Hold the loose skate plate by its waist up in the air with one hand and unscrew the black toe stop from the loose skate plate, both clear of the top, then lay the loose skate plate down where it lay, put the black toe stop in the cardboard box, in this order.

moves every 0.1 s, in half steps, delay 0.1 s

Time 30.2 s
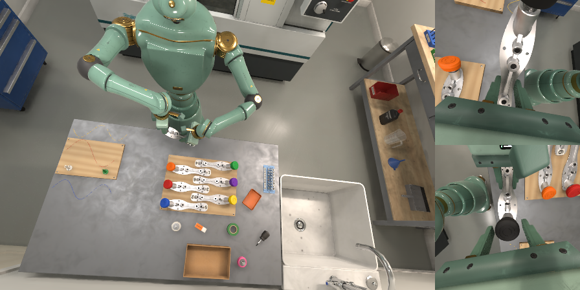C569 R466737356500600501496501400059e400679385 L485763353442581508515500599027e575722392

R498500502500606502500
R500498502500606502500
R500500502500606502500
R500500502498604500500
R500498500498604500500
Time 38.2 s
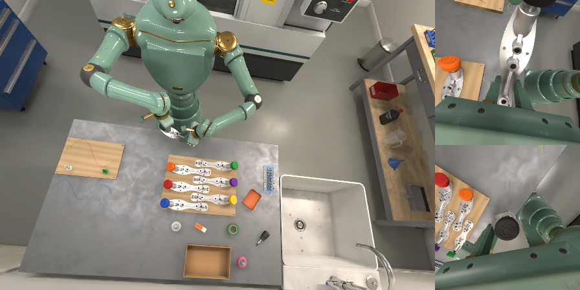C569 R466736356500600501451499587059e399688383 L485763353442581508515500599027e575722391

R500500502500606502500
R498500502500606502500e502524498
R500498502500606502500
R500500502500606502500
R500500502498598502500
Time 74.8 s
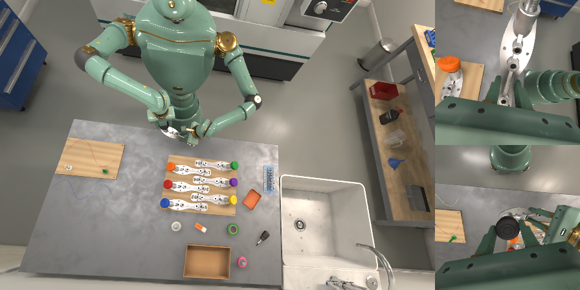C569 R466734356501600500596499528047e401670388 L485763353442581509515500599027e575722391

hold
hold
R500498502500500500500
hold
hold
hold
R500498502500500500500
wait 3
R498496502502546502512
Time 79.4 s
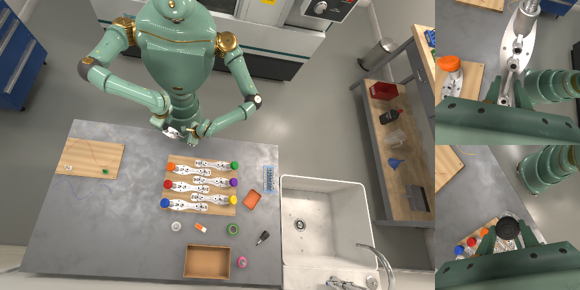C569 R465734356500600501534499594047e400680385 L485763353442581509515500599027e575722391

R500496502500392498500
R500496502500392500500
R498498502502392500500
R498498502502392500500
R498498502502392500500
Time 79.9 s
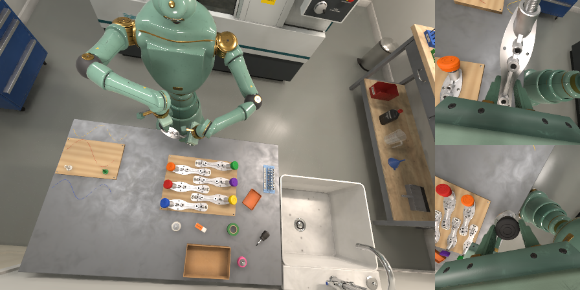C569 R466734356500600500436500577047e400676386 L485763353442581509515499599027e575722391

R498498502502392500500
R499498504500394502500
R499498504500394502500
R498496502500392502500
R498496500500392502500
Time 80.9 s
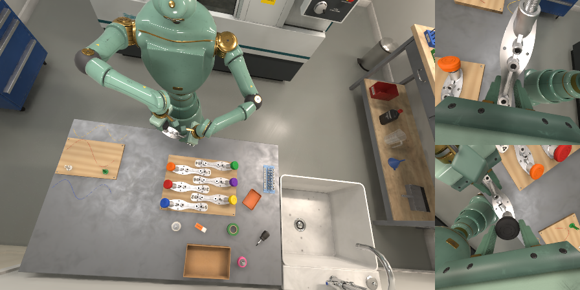C569 R466734356501600501464501407047e400672388 L485763353442581509515500599027e575722391

R498496502500394500500
R498496502500394500500
R498496502500392500500
R500496502500392500500
R500496502500392500500
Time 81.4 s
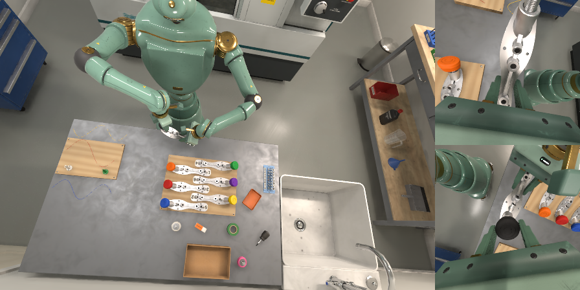C569 R465734356501600500562500422047e401670388 L485763353442581509515500599027e575722391

R498496502500392502500
R498496502500392502500
R498496502500392500500
R498496502500400502500
R498496502500438502500
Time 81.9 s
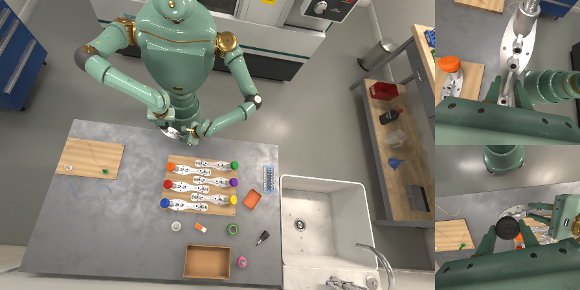C569 R466734356501600500599499515047e401669388 L485763353442581509515500599027e575722391

hold
hold
hold
R500498502500500500500
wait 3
R500498502
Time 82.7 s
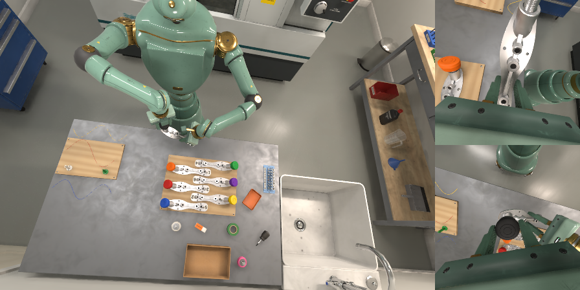C569 R466734356501600501591499541047e401669388 L485763353442581509515500599027e575722392

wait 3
R498496502500546502512
R498496500503592504500
R498496500500606502500
R498500500500608502500
R498502502500608500500
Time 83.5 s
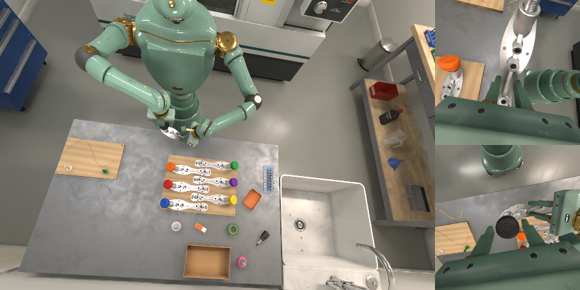C569 R466733356500600501599500487059e401669388 L485764353442581509515500599027e575722391

R500502502500606500500
R500502500500606502500
R500502500500606502500
R500502502498606500500
R498502502498606500500
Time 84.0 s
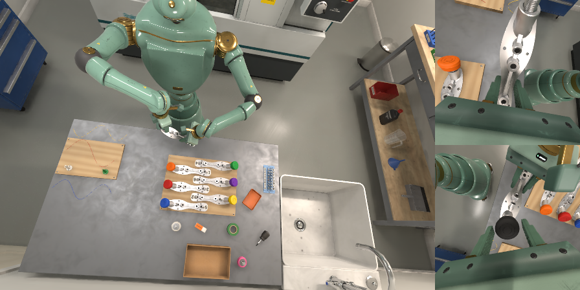C569 R465734356500600501539501408059e401671388 L485763353442581509515500599027e575722391

R498500502500608500500
R500498502500608502500
R500498502500606502500
R500500502500606500500
R500500500500606500500
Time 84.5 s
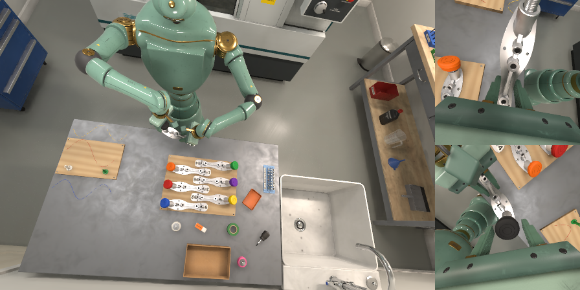C569 R465734356500600501441501419059e401672387 L485763353442581509515500599027e575722391

R500498502500606502500
R500498502500606502500
R500500502498606502500
R498500502498606502500
R500498502500606500500
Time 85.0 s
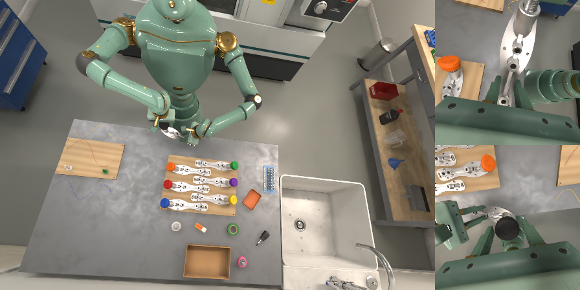C569 R465734356500600501400500509059e400674387 L485763353442581509515500599027e575722391

R500498500500608500500
R500500502500608502500
R500500502500606502500
R500498502500606500500
R498498502500606500500
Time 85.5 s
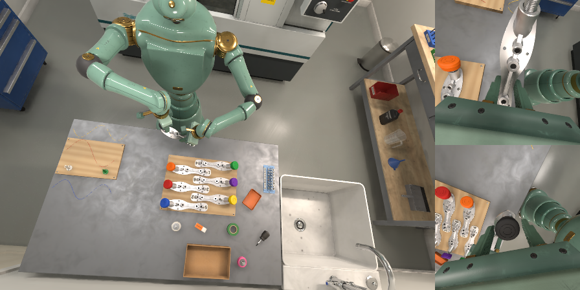C569 R465734356500600501457499590059e400677386 L485763353442581509515500599027e575722391

R498500500500606502500
R500500502500606502500
R502498502500592500478
R500498502500516500500
R498500502500434500500
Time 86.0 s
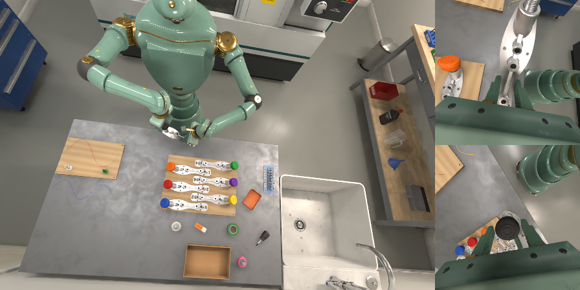C569 R466734356500600501552499586047e399680385 L485763353442581509515500599027e575722391

R498500502500398500500
R500498502500392500500
R500496502500392500500
R498498502500394500500
R498498502502394500500
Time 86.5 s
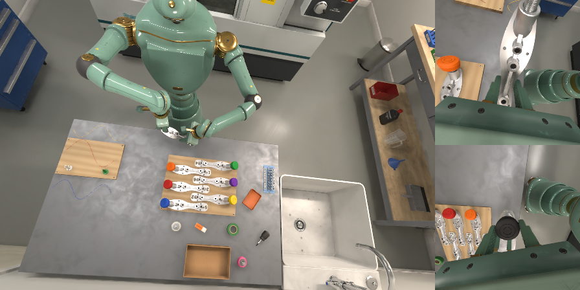C569 R465734356500600500469500595047e400677386 L485763353442581509515499599027e575722391

R498498502502394500500
R498498502500394502500
R498498502500392502500
R498498502502392502500
R498498502502394502500
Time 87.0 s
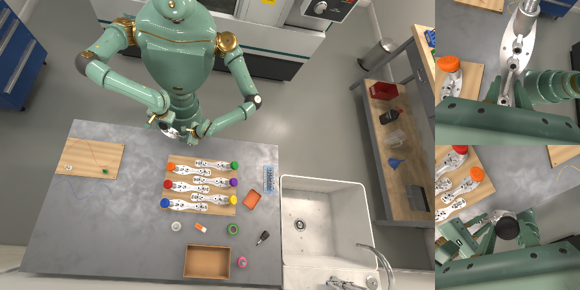C569 R466734356501600500402501522047e400674387 L485763353442581509515500599027e575722391

R498498502500394502500
R498498502498394502500
R498498502498394502500
R498498502500392502500
R498496500500392502500
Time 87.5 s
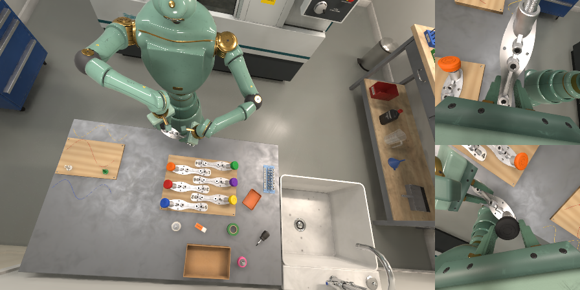C569 R465734356501600501431501428047e400672387 L485763353442581508515500599027e575722392

R500496500498394500500
R500498502498394500500
R498496502500394500500
R498496502500392500500
R498496500500392500500
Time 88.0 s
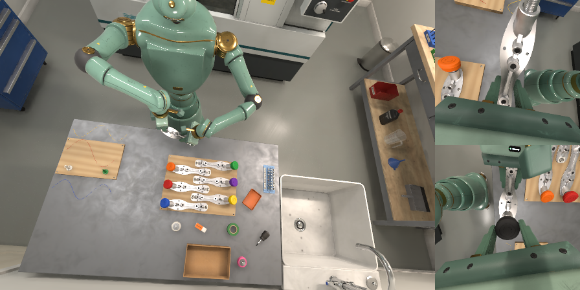C569 R465734356501600500527500404047e401670388 L485763353442581509515500599027e575722391

R498496502500394500500
R498496502500394500500
R498496502500394500500
R498496502502394502500
R498496502500394502500
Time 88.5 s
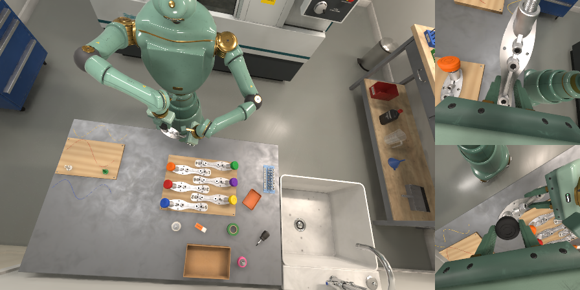C569 R465734356501600500596499474047e401669388 L485763353442581509515500599027e575722391

R498496502500400502500
R498496502500438502500
R498498502500480502500
hold
hold
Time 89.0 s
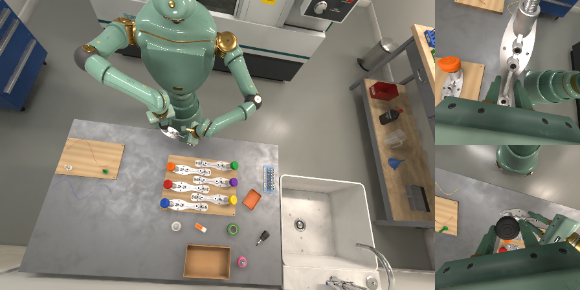C569 R466733356501600501591499541047e401669389 L485763353442581509515500599027e575722391

R500498502500500500500
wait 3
R498496502501546504512
R498496502503592504500
R498498502500606502500
R498500500500608502500
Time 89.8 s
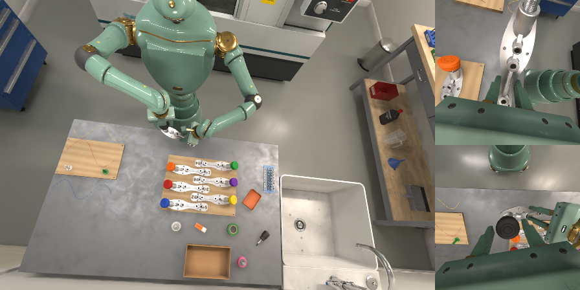C569 R465733356501600501600499508059e402669388 L485764353442581509515500599027e575722391

R500500500500608500500
R500502502500606500500
R500502502500606502500
R500500502500606502500
R500500502498606500500
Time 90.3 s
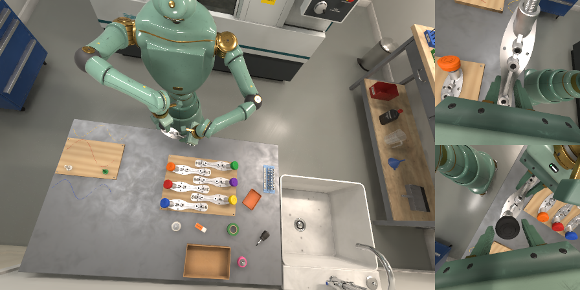C569 R465734356500600501557501418059e401670388 L485763353442581509515500599027e575722391

R498500500498608500500
R498500500500608502500
R500500502500606502500
R502500502500606500500
R500498502500606500500
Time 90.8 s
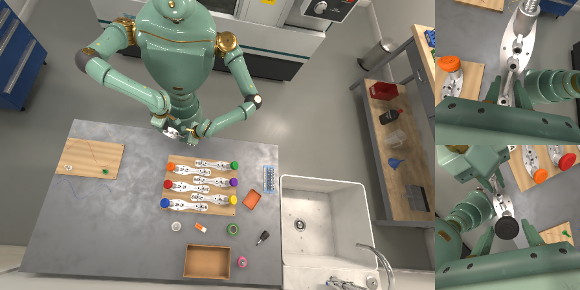C569 R465734356500600501450501414059e401672387 L485763353442581509515500599027e575722391

R498498502500606502500
R500498502498606502500
R500498502498606500500
R500500502500608500500
R498500502500608502500
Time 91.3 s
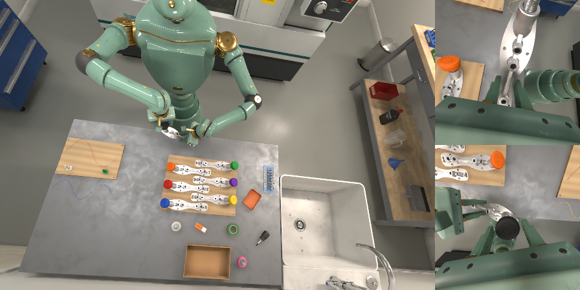C569 R465734356500600500401500488059e400673387 L485763353442581509515500599027e575722391

R500500502500606502500
R500498502500606500500
R500498500500606500500
R498500502500606502500
R500500502500606502500
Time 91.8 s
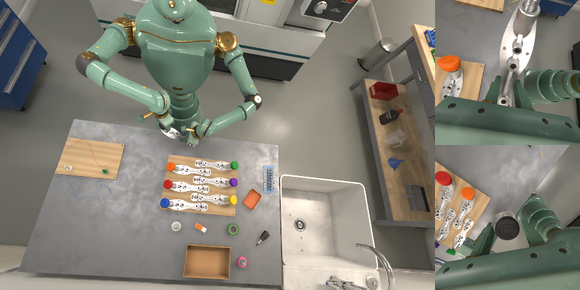C569 R465734356500600501439499580059e400675386 L485763353442581509515500599027e575722391

R500498502500606502500
R500498502500608502500
R500500500500608500500
R500500502500592500478
R500498502500514500500
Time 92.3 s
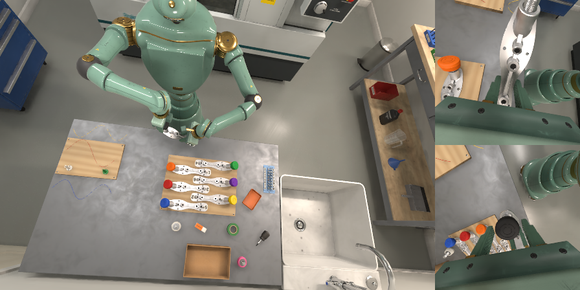C569 R465734356500600501538499593059e400678386 L485763353442581509515500599027e575722391

R500498502500432500500
R500498502500398498500
R498498502500394498500
R498498502500394500500
R500496502500392500500
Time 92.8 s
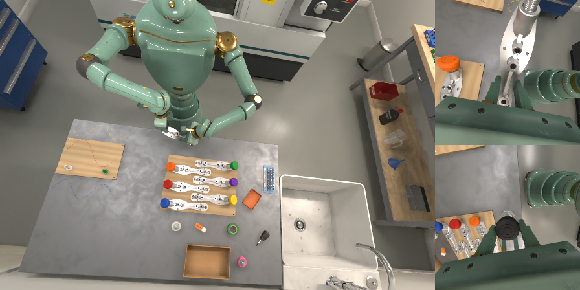C569 R465734356500600501490499599047e400677386 L485763353442581509515500599027e575722391

R500496502502392500500
R498498502502394500500
R498498502502394502500
R499498504500394502500
R499498504500394502500
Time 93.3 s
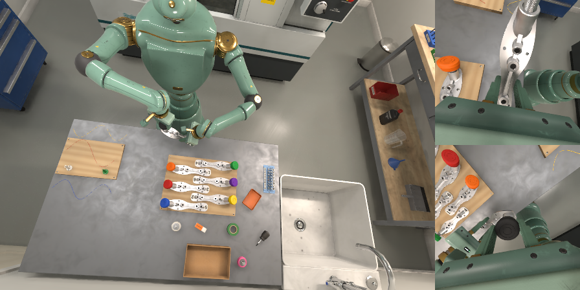C569 R466733356501600500409501542047e400674387 L485763353442581509515499599027e575722391

R498498502500392502500
R496498503500392502500
R496498503501394504500
R498498502501394504500
R498498500498394502500
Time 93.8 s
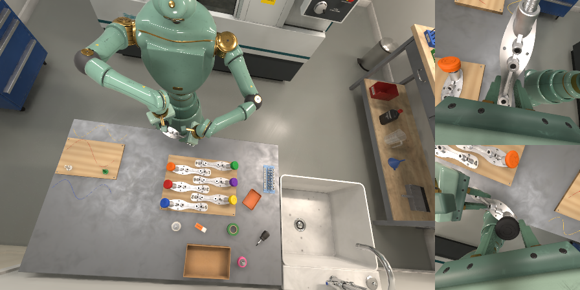C569 R466733356501600501418502443047e400672387 L485763353442581508515501599027e575722392

R498496500498394500500
R498496500498392500500
R498496500498392500500
R498496500498394500500
R498496502498394500500
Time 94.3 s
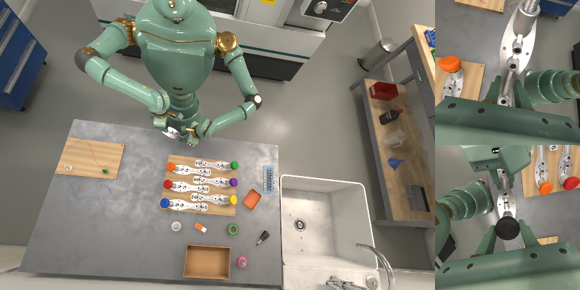C569 R465733356501600501507501400047e401671388 L485763353442581508515501599027e575722391

R498496502498394500500
R500496502500394500500
R500496500500392500500
R498496500500392500500
R498496502500394500500
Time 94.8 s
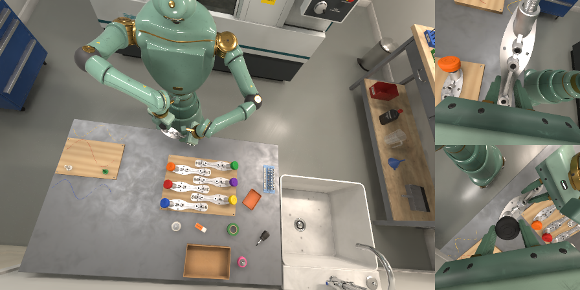C569 R466733356501600501589500455047e401669388 L485763353442581509515500599027e575722391

R498496502500394500500
R498496502500400500500
R498496502500438500500
hold
R498496502500498502500
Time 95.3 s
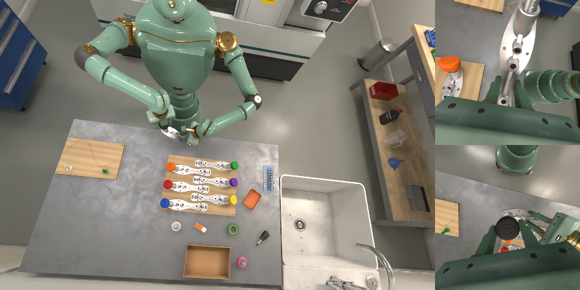C569 R465733356501600501592499540047e401669389 L485763353442581509515500599027e575722391

hold
R500498502500500500500
hold
hold
hold
R498496502500548502512
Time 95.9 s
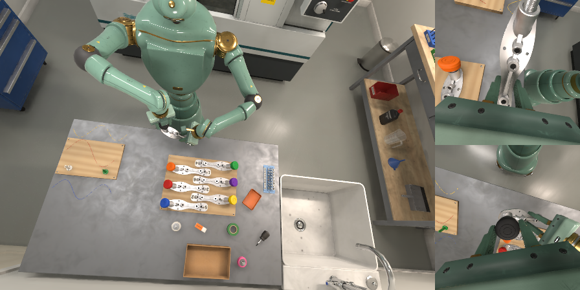C569 R466733356501600501591499541047e401669389 L485763353442581509515500599027e575722391

R498496502500594502500
R498496502500606502500
R500498502500606502500
R500500500500608502500
R500502500500608500500
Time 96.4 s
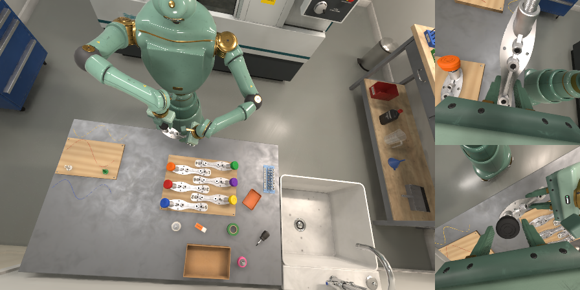C569 R465733356500600501590500457059e401669389 L485764353442581509515500599027e575722391

R500502502500606500500
R498500502500606500500
R500500502500606500500
R500500502500606502500
R500500502500608502500
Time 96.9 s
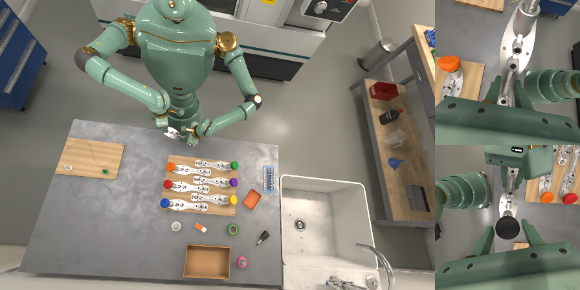C569 R465733356500600501509501400059e401670388 L485763353442581509515500599027e575722391

R500500502498608500500
R500500502498606500500
R498498502500606502500
R498498500500606502500
R500500500500606500500
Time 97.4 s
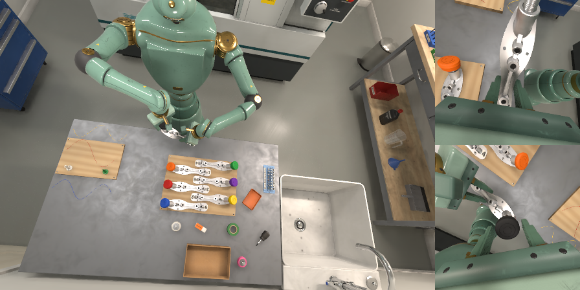C569 R465733356500600501419500441059e401672388 L485763353442581509515500599027e575722391

R500500502500606500500
R500498502500606502500
R500498502500608502500
R500500502500608502500
R500500502500606502500
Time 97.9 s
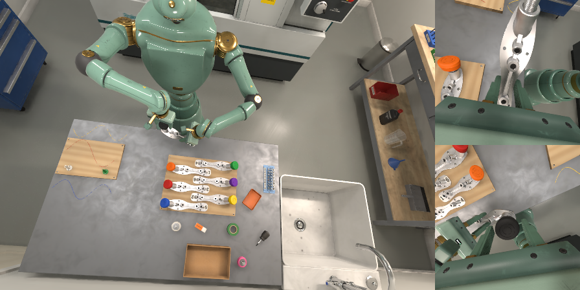C569 R465733356500600501408499540059e400673387 L485763353442581509515500599027e575722391

R500498500498606502500
R500498502498606500500
R500500502500606500500
R498500502500606502500
R498498502500606502500
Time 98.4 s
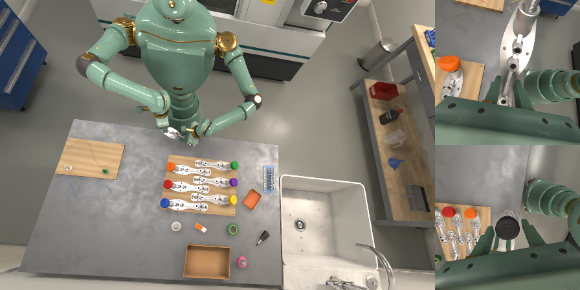C569 R465733356500600501487499599059e400676386 L485763353442581509515500599027e575722391

R500498502500606500500
R500500502500600500500
R500500500500562500500
R500498502500520500500
hold
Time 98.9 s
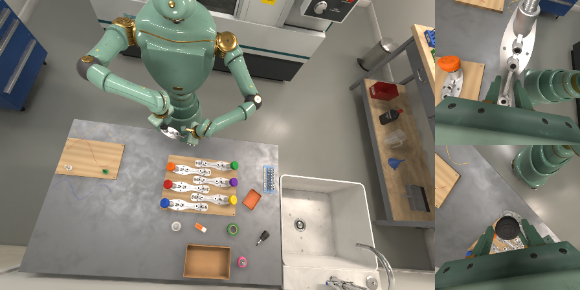C569 R465733356500600501561499579059e399679385 L485763353442581509515500599027e575722391

hold
R500500500500454500478
R500500500500408500500
R500498502500394498500
R500496502500394498500
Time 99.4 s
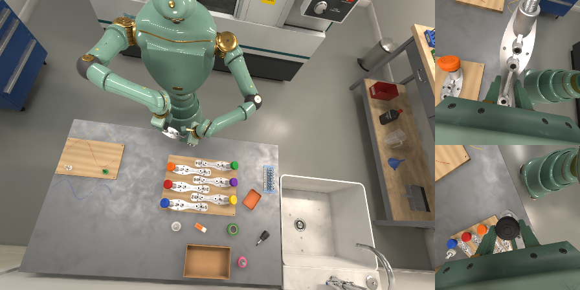C569 R465734356500600501521499598047e400678386 L485763353442581509515500599027e575722391

R498496502500394500500
R500496502500394500500
R500498502502396500500
R498498502502394500500
R499498504502394500500
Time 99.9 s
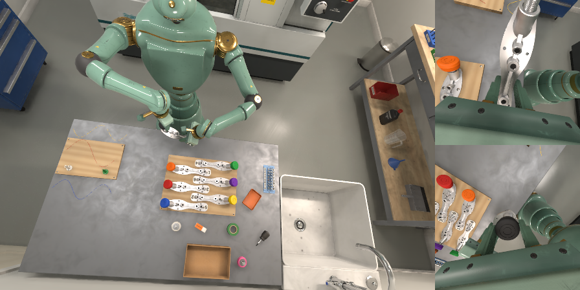C569 R466733356501600500427500569047e400675387 L485763353442581509515499599027e575722391

R499496504502394502500
R498496502500394502500
R498498502500394502500
R496498503500394502500
R496498503500394502500
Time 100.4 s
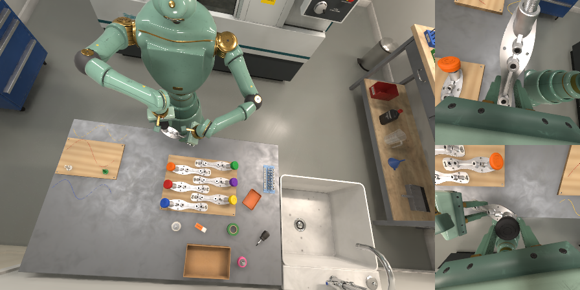C569 R466733356501600500404501473047e400673387 L485763353441581509515500599027e575723392

R498498502500394502500
R498496500498394502500
R498496500498394502500
R498496500498394502500
R498496500498394500500
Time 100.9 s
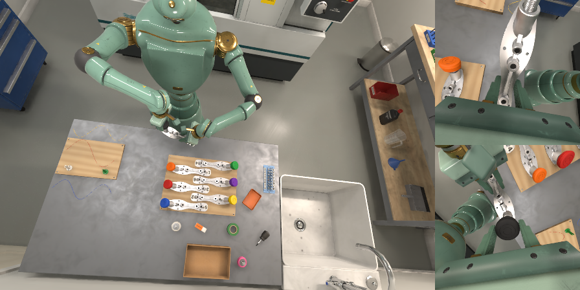C569 R466733356501600501473501404047e401671388 L485763353442581508515501599027e575722391

R498496500498394500500
R498496500498394500500
R498496502500396500500
R498496502500396500500
R500496500500394500500
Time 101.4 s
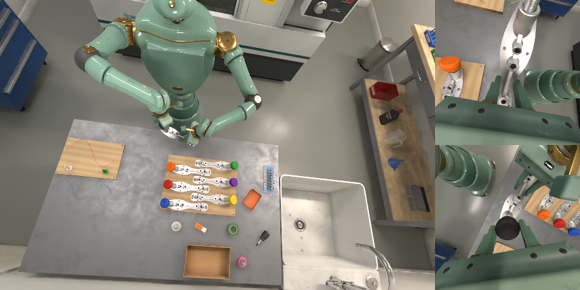C569 R465733356501600501568500427047e401670388 L485763353442581509515500599027e575722391

R500494500500394500500
R498494502500394500500
R498496502500394500500
R498496502500402500500
R498496502500440500500
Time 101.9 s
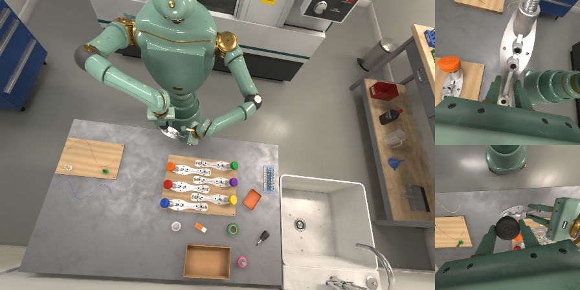C569 R465733356501600501598499519047e401669389 L485763353442581509515500599027e575722391

R498496502500480502500
hold
hold
R500498502500500500500
hold
hold
